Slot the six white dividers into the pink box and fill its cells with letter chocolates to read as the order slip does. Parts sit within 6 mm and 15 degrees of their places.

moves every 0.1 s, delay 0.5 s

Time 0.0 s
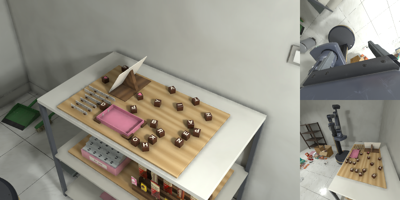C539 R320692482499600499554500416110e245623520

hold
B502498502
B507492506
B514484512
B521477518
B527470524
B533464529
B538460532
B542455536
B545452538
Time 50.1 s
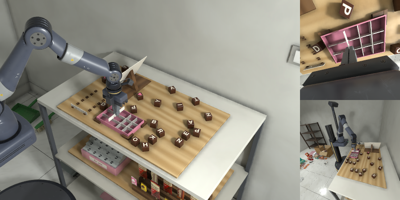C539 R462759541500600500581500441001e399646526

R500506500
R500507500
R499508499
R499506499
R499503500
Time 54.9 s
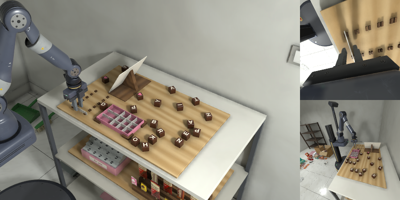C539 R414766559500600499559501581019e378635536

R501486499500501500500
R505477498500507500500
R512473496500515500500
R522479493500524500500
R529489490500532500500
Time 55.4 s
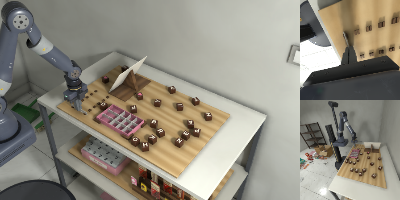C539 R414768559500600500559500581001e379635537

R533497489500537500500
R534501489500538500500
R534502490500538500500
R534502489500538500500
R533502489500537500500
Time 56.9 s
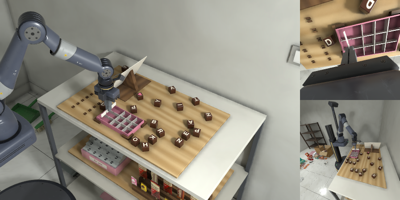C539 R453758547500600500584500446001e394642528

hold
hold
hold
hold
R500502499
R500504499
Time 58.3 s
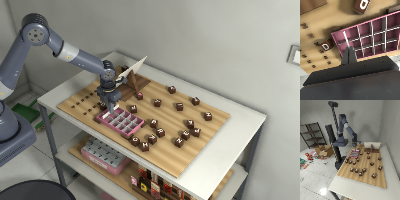C539 R455761547500600500581500441001e396644529

R500507499
R500506499
hold
R499501500
hold
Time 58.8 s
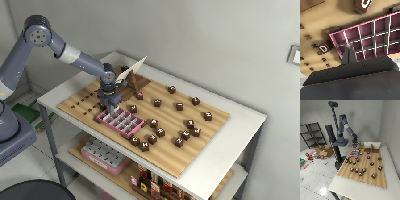C539 R455764547500600500581500441001e398645529

hold
R499501500500500500511
hold
hold
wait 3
R500495500
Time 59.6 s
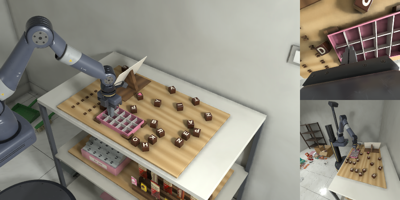C539 R455767547500600500581500441001e399647530

R500489500
R499479502
R497468505501500499500
R493462515501500499531
R489465528502500499500
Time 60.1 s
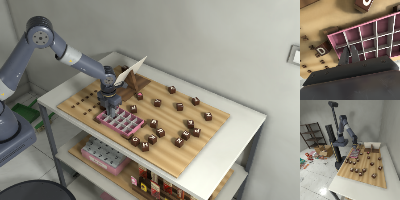C539 R455767547500600500581500441012e399647530

R486474540502501498500
R483483547503501498500
R483490550503501498500
R484494551503501498500
R486496552504500498500
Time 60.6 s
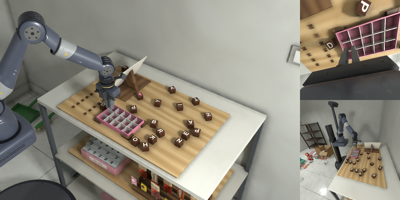C539 R454754550501600501581500441015e392641529

R490498552504500498500
R495500553504501498500
R501502553504501498500
R507504552504501498500
R512506551503500497500
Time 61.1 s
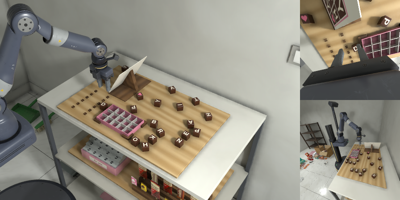C539 R445745576505600505580499440043e383638537

R517509550503500497500
R521510547504501498500
R525511546504501498500
R526512545503500497500
R526512543503500497500
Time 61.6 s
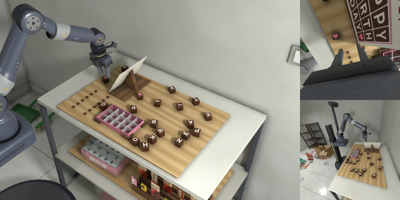C539 R444746605509599512579500439043e384644550

R524511539503501498500
R519508531503501498500
R512505520
R507502510502500499500
hold
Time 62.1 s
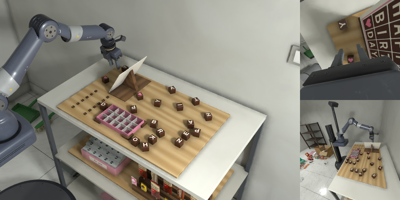C539 R455752631513598516579500438043e392663566

hold
hold
hold
hold
hold
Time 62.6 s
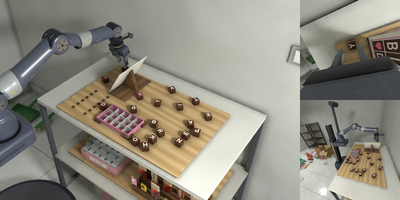C539 R464756646516597520578500437043e398682574

hold
R501502499
R503506499
R504512499
R504514499
R503512499
R501508500500500500485
R500504500
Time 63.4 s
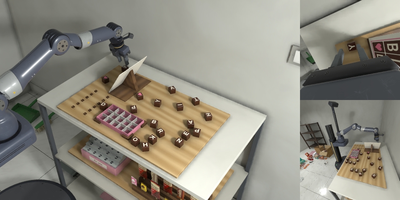C539 R464757646516597520578500437043e398682574

hold
R499500499
hold
hold
hold
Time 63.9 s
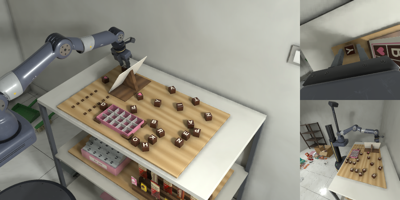C539 R466763646516597520578500437043e400688575

hold
R499493499
R499485499
R500471498
R500459496500501500500
R501451492500503500500
R502449487500504500500
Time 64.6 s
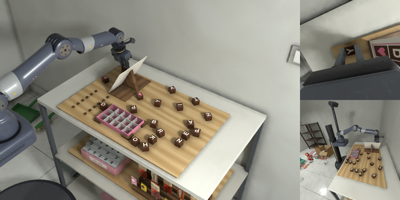C539 R466764646516597520578500437030e400688575

R504452479500507500500
R505458470500511500500
R507467461500515500500
R509475455500518500500
R509483453500518500500
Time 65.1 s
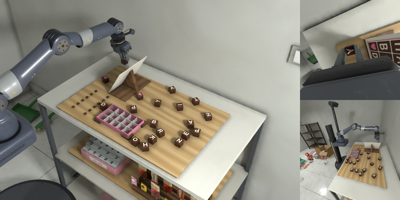C539 R466747645517597520577500436030e398680573

R509485452500518500500
R509487452499519500500
R509489452499519500500
R508492452500518500500
R509496451500518500500
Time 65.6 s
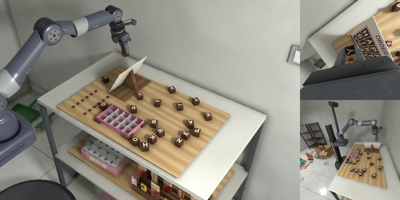C539 R470727628521597516560500420030e395662562

R509501451500519500500
R508507453500519501500
R508512452500519500500
R508517453499518500500
R508522453499518500500
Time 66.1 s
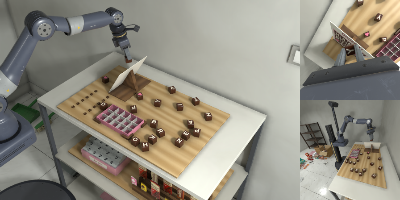C539 R475721602525596508529500404030e392649549

R508526454500518500500
R507528454500518500500
R507529453500518500500
R508529454500517500500
R508529455500517500500
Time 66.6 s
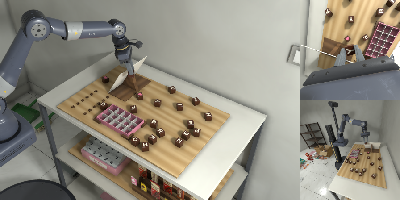C539 R480726576526597498493500400030e393645539

R506525460500516500500
R505522464499514500500
R504515475499510500500
R502509485500506500500
R500503493
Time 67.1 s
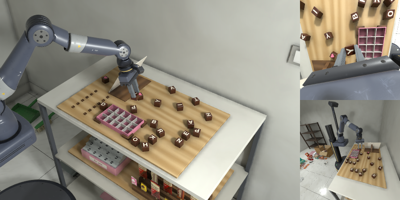C539 R485742551524597490461500408030e399648532

R499500497
hold
R499499500
hold
hold
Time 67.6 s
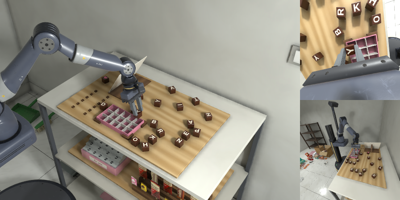C539 R488752535521597485442500419030e405652527

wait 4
R499499500
hold
hold
R499502500
R499506500500501499500
R499510500
R499511499500500500500
R500510500
R500508500
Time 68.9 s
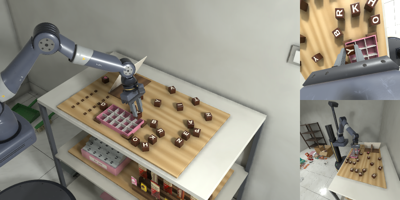C539 R488752535521597485441500419030e405652527

R500506500
R500506500
R500506500
R499505500
R499504500
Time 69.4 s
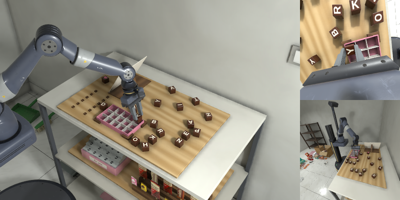C539 R488758535521597485441500419030e407654527

R499503500500500500503
hold
R499500499
hold
hold
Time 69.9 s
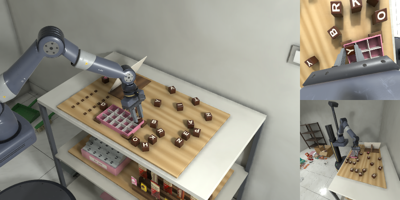C539 R488761535521597485441500419030e408656528

R500499500
hold
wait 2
R499493500
R498487501500501500500
R497483506502506501500
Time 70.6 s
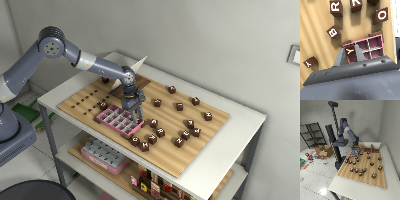C539 R488762535521597485441500419033e409656528

R495484512503511503510
R493489516504514504500
R492496518504516505500
R492500519505518505500
R493501521506518504500
R493501520506518503500
